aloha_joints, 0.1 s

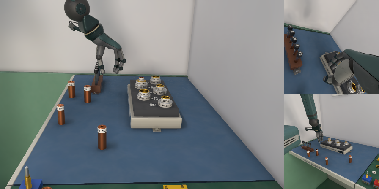R joints -3 54 109 -20 0, 607 48 115, 0 0 -100, 100 6 0, 33, tips 15 23 125, 24 71 125, 7 71 125. Torso joints 797. Camera 284 -807 356, 45 83 -34, 89 -46 5
[-0.059, 0.938, 1.907, -0.352, -0.005, 0.35, 0.015, 0.023, 0.125, 0.024, 0.071, 0.125, 0.007, 0.071, 0.125, 0.797]

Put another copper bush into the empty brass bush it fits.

[-0.125, 0.910, 2.055, -0.472, -0.001, 0.35, 0.015, 0.023, 0.125, 0.024, 0.071, 0.125, 0.006, 0.071, 0.125, 0.797]
